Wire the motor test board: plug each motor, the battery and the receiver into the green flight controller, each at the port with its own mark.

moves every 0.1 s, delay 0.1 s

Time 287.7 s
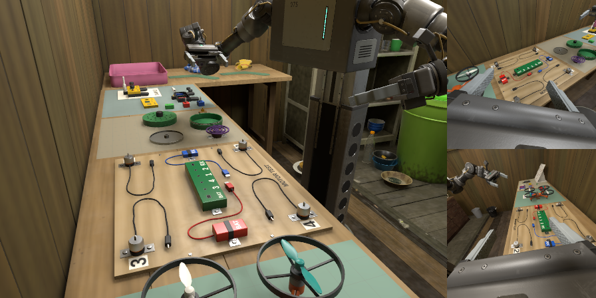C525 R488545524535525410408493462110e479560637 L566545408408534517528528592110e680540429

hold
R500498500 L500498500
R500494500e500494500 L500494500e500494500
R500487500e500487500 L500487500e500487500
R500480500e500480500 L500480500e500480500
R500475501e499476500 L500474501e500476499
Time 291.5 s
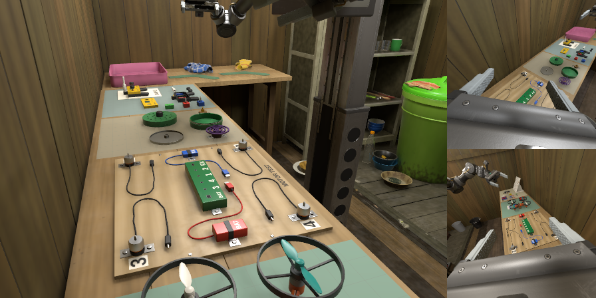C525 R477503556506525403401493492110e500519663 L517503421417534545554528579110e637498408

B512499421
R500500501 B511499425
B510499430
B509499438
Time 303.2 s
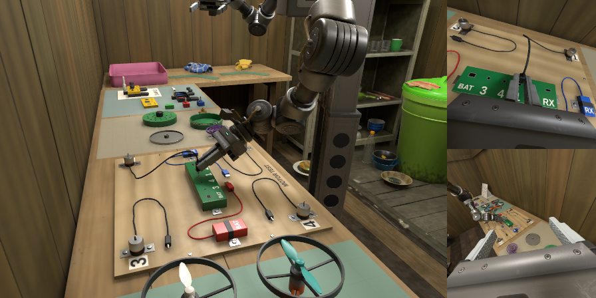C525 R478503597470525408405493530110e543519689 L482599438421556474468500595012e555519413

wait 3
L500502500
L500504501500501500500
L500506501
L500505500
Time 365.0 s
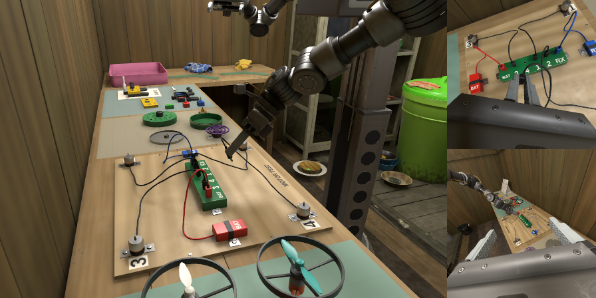C525 R499503575490525404401493509110e543519679 L501586432434574486509527596012e586498400

L471502498511483521500
L473509494511483521500
L477517494510484519500
L483524494507488515500
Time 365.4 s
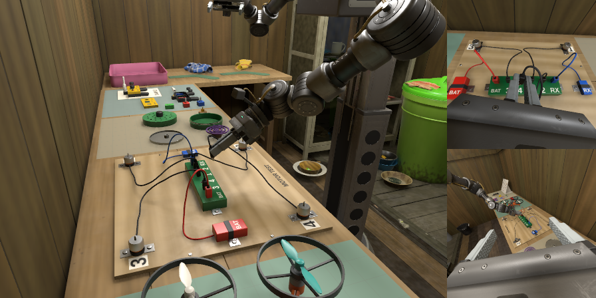C525 R499503575490525404401493509110e543519679 L490586432420556479482510598012e583510407

L488529496504493510500
L493527498502496505500
L496520500
L498510500
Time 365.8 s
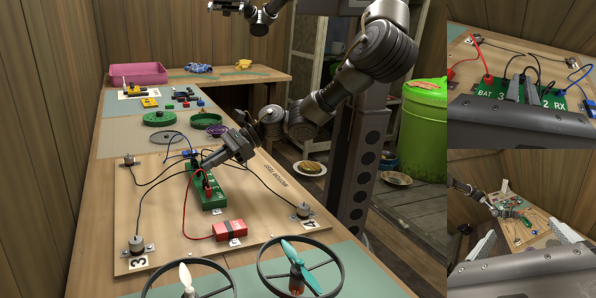C525 R499504575490525404401493509110e543519679 L485596430415545473469500595012e580522417

hold
hold
hold
L500502500
L500505500
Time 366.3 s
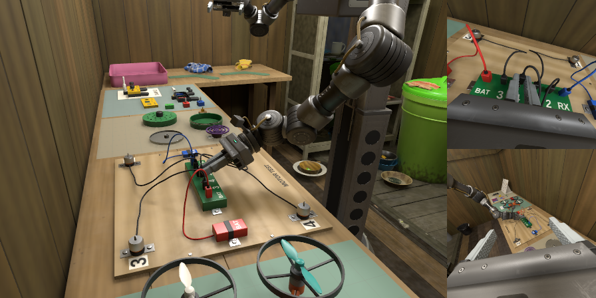C525 R499503575490525404401493509110e543519679 L485599430415546472469500595012e580524419

L500507500
L500506500
L500505500
L500505500
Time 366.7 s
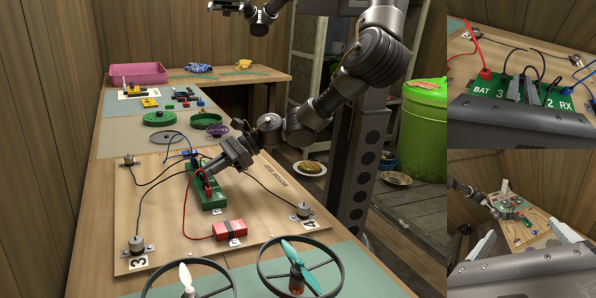C525 R499504575490525404401493509110e543519679 L484601430415545472469500595012e579525420

hold
hold
hold
L501505500
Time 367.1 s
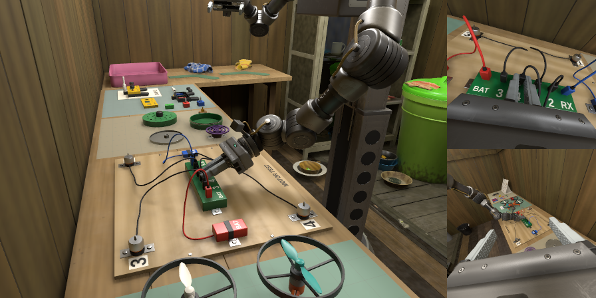C525 R499503575490525404401493509110e543519679 L484601430415545472469499595012e579526421

L501507500
L501509500
L501510500
L501510500
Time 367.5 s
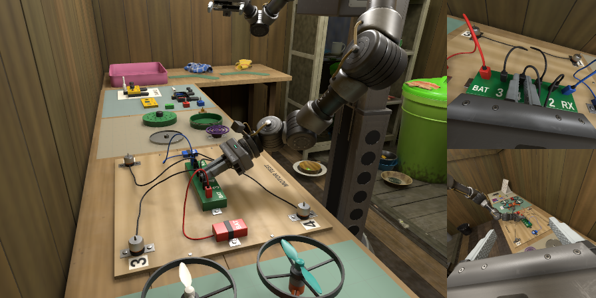C525 R499503576490525404401493509110e543519679 L484602430415544472468499595012e579527422

hold
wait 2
L501505500
L501503500
L501500500
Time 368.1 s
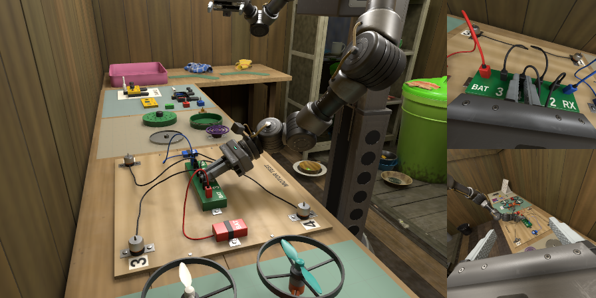C525 R499503575490525404401493509110e543519679 L484603430415544472469499595012e579527422

L501498500
hold
hold
hold
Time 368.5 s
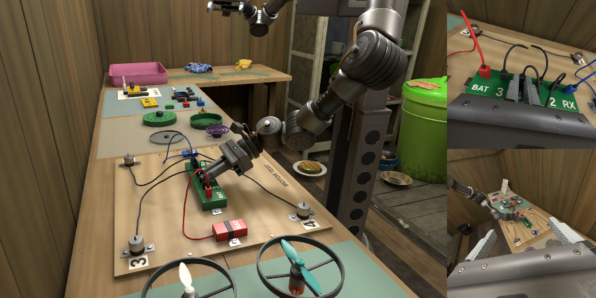C525 R499504575490525404401493509110e543519679 L484603430415546472469500595012e579527421

L501499501
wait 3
L501499500500500500515
hold
hold
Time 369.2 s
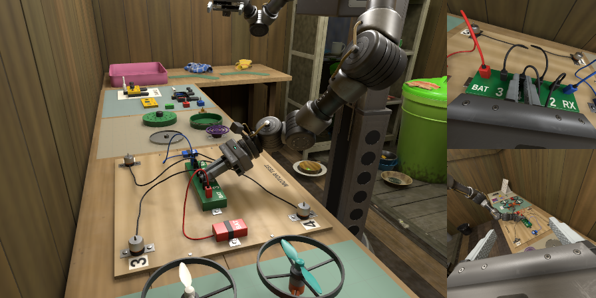C525 R499504575490525404401493509110e543519679 L484603430415546472469500595012e579527421

hold
hold
hold
L502499501
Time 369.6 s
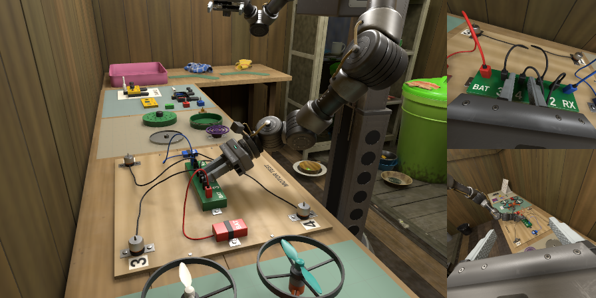C525 R499503575490525404401493509110e543519679 L485603430415546472469500595027e579526421

L507495503
L516490505
L527485508500500499500
L536478511500500497500
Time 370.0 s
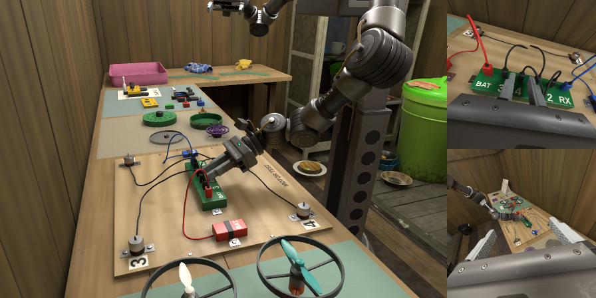C525 R499504575490525404401493509110e543519679 L488600431416546472469500595027e581526420

L541468513501500495500
L540459512502500493500
L536452512503500492500
L531450510503500492500
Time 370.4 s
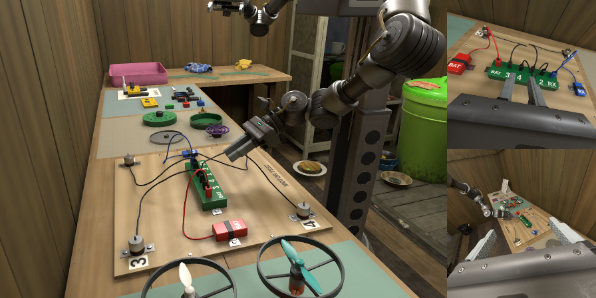C525 R499503575490525404401493509110e543519679 L504588436419553473469500595027e589518411

L526453509503500493500
L520463506502501494500
L513473504
L507483502500500499500
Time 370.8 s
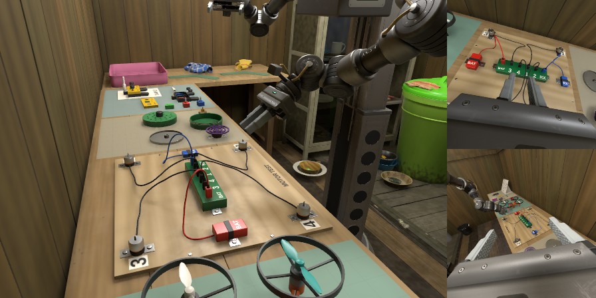C525 R499503575490525404401493509110e543519679 L513571439424561475469500595027e595507403

hold
hold
hold
hold
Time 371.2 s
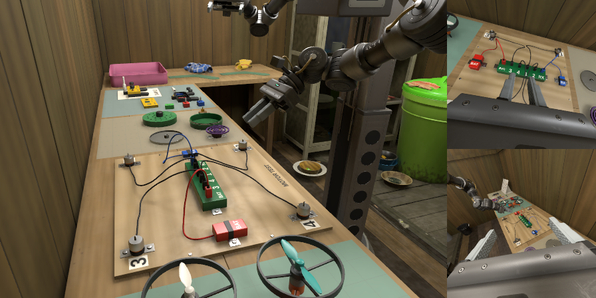C525 R499503575490525404401493509110e543519679 L514568440425561475469500595027e597505402

hold
hold
hold
hold
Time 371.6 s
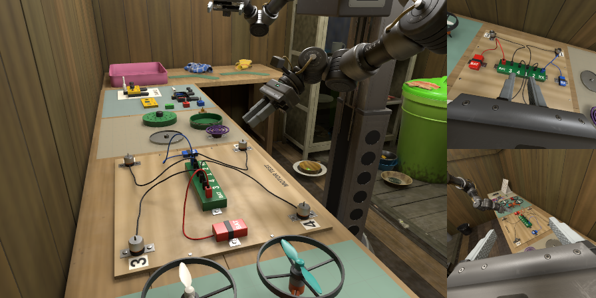C525 R499503575490525404401493509110e543519679 L514568439425561475469500595027e597505402

hold
hold
hold
hold
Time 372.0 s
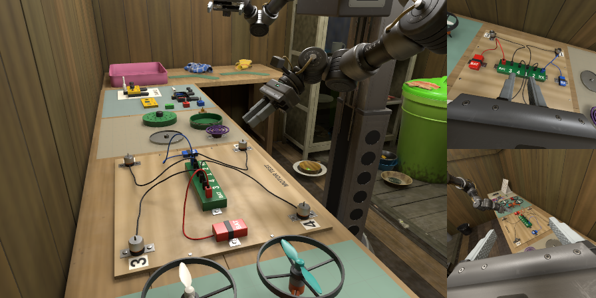C525 R499503575490525404401493509110e543519679 L514568439425561475469500595027e597505402

done
